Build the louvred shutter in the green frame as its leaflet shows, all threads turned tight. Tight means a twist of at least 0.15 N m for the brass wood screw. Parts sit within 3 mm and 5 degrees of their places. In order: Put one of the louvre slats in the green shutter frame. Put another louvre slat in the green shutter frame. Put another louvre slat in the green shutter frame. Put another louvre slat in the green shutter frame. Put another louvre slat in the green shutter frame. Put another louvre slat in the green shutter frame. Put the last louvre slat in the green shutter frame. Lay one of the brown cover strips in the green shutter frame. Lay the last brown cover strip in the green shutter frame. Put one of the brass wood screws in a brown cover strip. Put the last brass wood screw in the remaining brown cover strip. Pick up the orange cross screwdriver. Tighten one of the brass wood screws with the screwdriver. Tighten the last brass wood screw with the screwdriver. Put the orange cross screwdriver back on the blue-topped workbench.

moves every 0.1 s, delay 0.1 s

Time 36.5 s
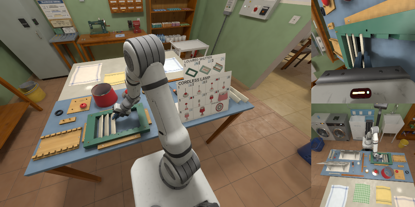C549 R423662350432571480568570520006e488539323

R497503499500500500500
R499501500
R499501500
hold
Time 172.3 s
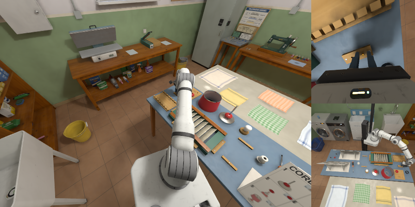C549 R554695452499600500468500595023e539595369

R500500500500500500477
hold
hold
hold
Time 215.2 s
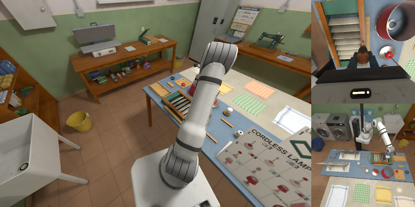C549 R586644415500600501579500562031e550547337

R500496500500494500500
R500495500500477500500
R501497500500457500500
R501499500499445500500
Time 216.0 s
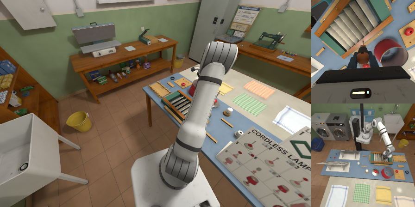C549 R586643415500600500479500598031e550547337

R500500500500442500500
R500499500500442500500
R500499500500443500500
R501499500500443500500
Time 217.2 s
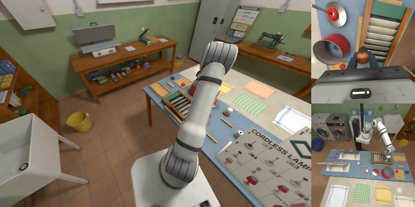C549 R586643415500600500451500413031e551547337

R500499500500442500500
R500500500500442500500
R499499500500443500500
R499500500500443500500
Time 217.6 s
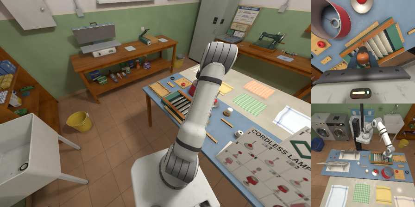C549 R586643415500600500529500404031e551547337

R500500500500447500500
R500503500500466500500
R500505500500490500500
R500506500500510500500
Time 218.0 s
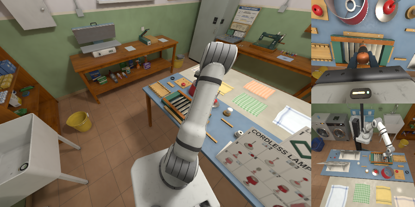C549 R586644415500600500570500429031e551547337

R500506500501524500500
R500506500501540500500
R501507500500553500500
R501507501500561500500
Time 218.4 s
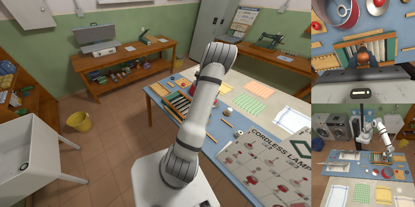C548 R586644415500600500529500404031e551547338

R501507501500563500500
R501507500500563500500
R501507500500563500500
R501507500500563500500
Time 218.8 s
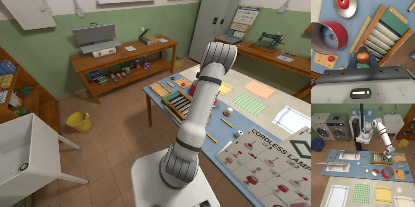C548 R586644415500600500448500415031e551547338

R501507500500564500500
R501507500500564500500
R500507500500564499500
R500507500500563499500
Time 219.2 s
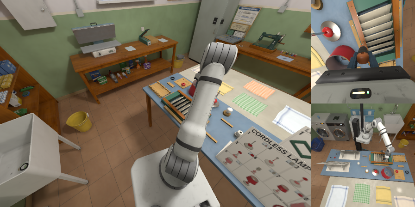C548 R586644415499600500401499484031e551547338

R501507500500563499500
R501507500500563500500
R501507500500564500500
R501507500500564500500
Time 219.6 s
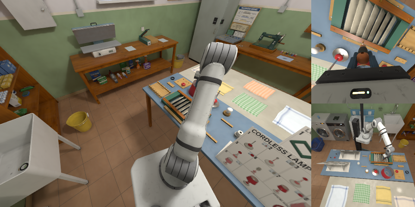C548 R586644415499600500423500563031e551547338

R500507500500563499500
R500507500500563499500
R500507500500563500500
R501507500500564500500
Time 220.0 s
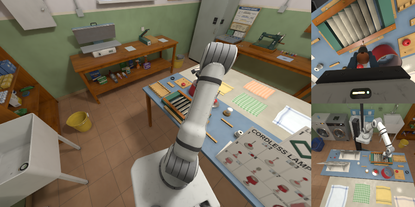C549 R586644415500600500497500600031e551547338

R501507500500564500500
R500507500500564500500
R500507500500559500500
R500507500500539500500
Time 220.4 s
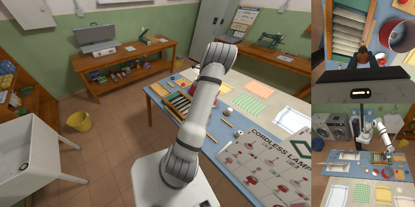C548 R586644415500600500572500569031e551547338

R500507500500518500500
hold
hold
R500504500500496500500
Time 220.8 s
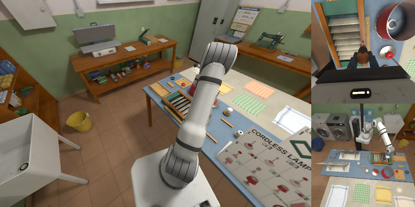C548 R586644415500600501581500558031e551547338

R500501500500492500500
R500498500500493500500
R500496500500493500500
R500495500500477500500
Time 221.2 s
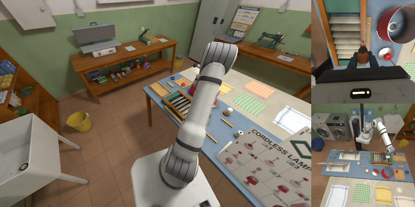C549 R586644415500600500575500566031e550547337

R500497500500457500500
R500499499500446499500
R501500499500443499500
R500499499499443500500
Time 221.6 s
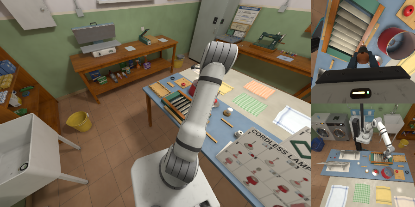C549 R586643415500600501517499598031e550546336

R501500500499443500500
R501500500499443500500
R500500500500443500500
R500499500500443500500
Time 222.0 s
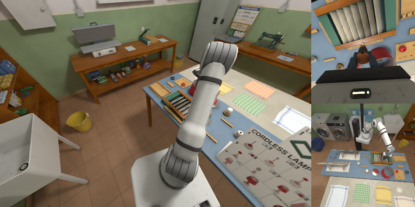C549 R586643415500600500442500581031e550547337

R500500500500442500500
R501500500500442500500
R501500500500443500500
R501499500500443500500
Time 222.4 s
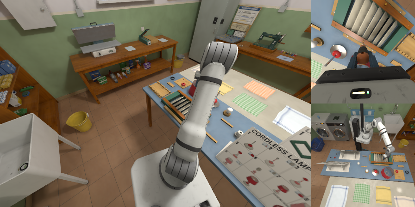C549 R586643415500600500401500514031e551547337

R500499500499443500500
R500500500500443499500
R500500500500443499500
R500499500500442500500
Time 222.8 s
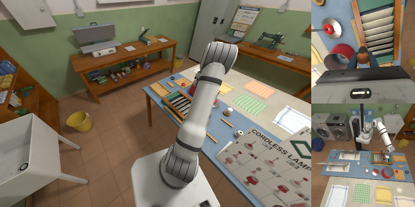C549 R586643415500600500421500439031e551547337

R499499500500442500500
R500500501500443500500
R500500500500443500500
R500499500500443500500
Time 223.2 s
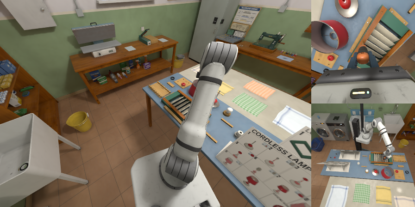C549 R586643415500600500489500401031e551547337

R499500500500443500500
R499499500500443500500
R499500500500446500500
R500503500500466500500
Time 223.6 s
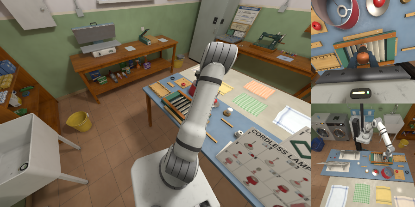C549 R586643415500600500563500422031e551547337

R500506500500490500500
R500506500500511500500
R500505500500524500500
R501506500501539500500
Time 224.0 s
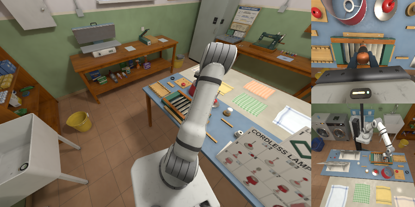C549 R586644415500600500559500419031e551547338

R501506500500553500500
R501507500500561500500
R500507500500563500500
R500507500500563500500
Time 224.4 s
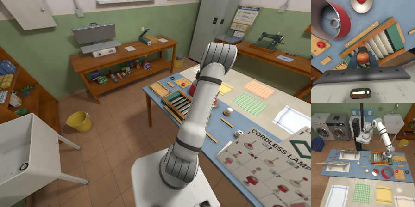C548 R586644415500600500488500401031e551547338

R501507500500564500500
R501507500500564500500
R501507500500563500500
R501507500500563500500
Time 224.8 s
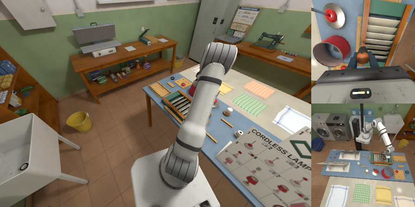C548 R586644415500600500417500444031e551547338

R501507500500563500500
R500507500500564500500
R500507500500564499500
R500507500500563499500
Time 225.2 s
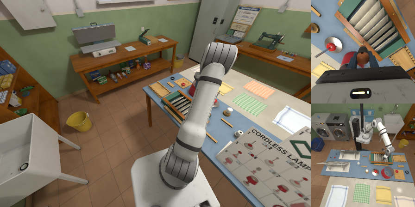C548 R586645415500600500404500527031e551547338

R501507500500562500500
R501507500500562500500
R501507500500562500500
R500507500500562499500
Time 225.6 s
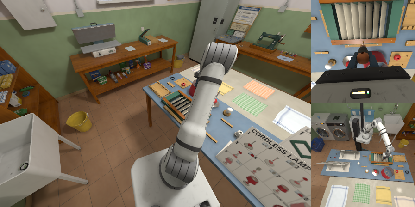C548 R586645415499600500457499590031e551547338

R500507500500562499500
R500507500500562500500
R501507500500562500500
R500507500500562500500
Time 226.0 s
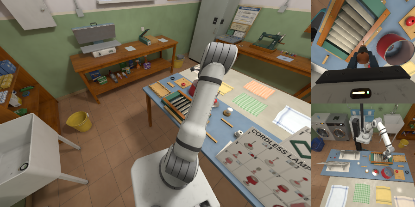C549 R586645415500600501539500592031e551547338

R500507501500559500500
R500506500500539500500
hold
R500506500500504500500
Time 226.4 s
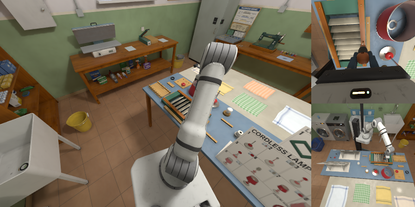C549 R586645415500600501581500558031e551547337

hold
hold
hold
R500504500500499500500
R500501500500497500500
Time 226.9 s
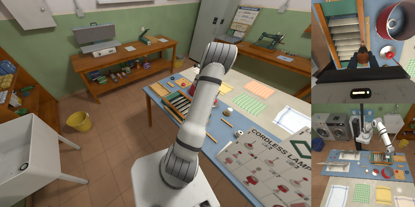C549 R586645415500600501582500557031e551547338

R500498500
R500496500500496500500
R500495500500478500500
R500497500500456500500
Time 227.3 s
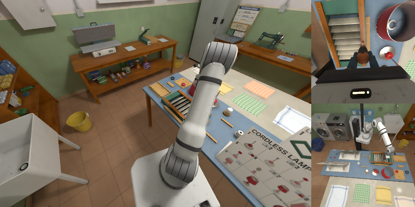C549 R586644415500600501578500563031e550547337

R501499499500444500500
R501500499499442500500
R501500499499442499500
R500500500500442500500
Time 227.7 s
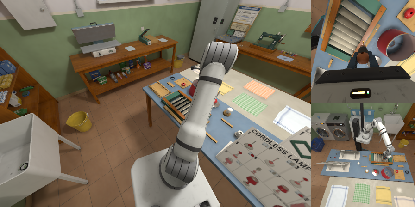C549 R586643415500600500513500599031e550547337

R500500500500442500500
R500499499500442500500
R500500499500442500500
R500500500500442500500
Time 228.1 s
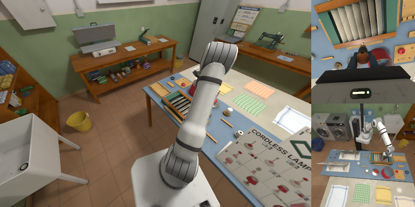C549 R586644415500600500437500577031e550547337

R501500500500442500500
R501499500500442500500
R501499500500442499500
R500500500500442499500
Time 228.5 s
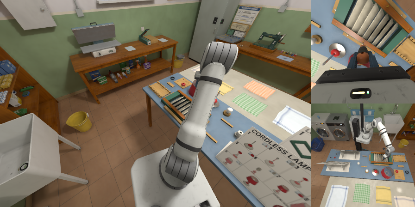C549 R586644415500600500400499507031e551547337

R500500500499442500500
R500500501499442500500
R500499501500442500500
R500499500500442500500
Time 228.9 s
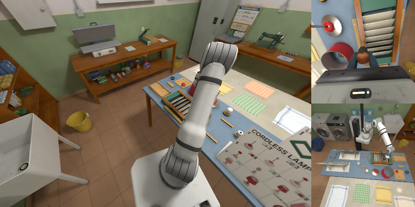C549 R586644415500600500426500433031e551547337

R500499500500442500500
R500500500500442500500
R500500500500442500500
R499499500500442500500
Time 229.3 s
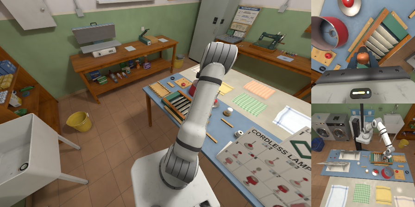C549 R586644415500600500498500400031e551547337

R499499500500442500500
R500500500500446500500
R500503500500466500500
R500506500500490500500
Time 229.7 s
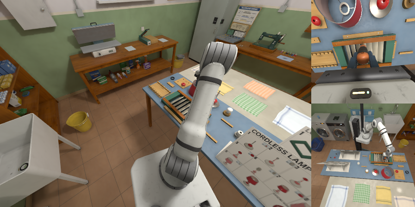C549 R586644415500600500568500427031e551547337

R500507500500510500500
R500505500500523500500
R501506500500537500500
R501507500500549500500
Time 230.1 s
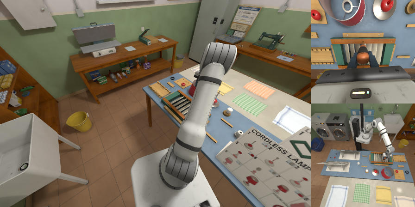C549 R586645415500600500555500416031e551548338

R501507500500555500500
R500507500500557500500
R500507500500557500500
R500507500500557500500
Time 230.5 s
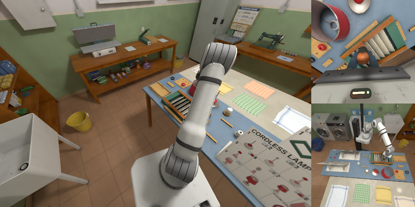C548 R586645415500600500483500401031e551548338

R501507500500557500500
R501507500500557500500
R501507500500557500500
R500507500500557499500
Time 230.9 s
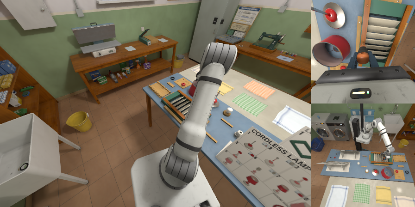C548 R586645415500600500419500442031e551548338

R500507500500557499500
R500507500500557499500
R501507500501557500500
R501507500501557500500
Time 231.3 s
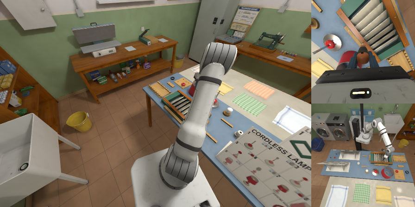C548 R586645415500600500401500516031e551547338

R501507500500557500500
R500507500500553499500
R500507500500535499500
R501507500500515499500
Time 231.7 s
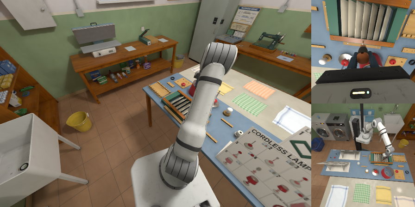C549 R586645415500600500438500578031e551547338

hold
hold
hold
R501507500500512499500
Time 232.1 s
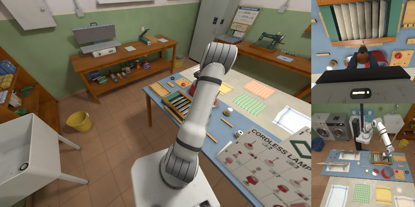C548 R586645415500600500442499582031e551547338

R501507500500522499500
R501507500500528500500
R501507500500529500500
R500507500500529499500
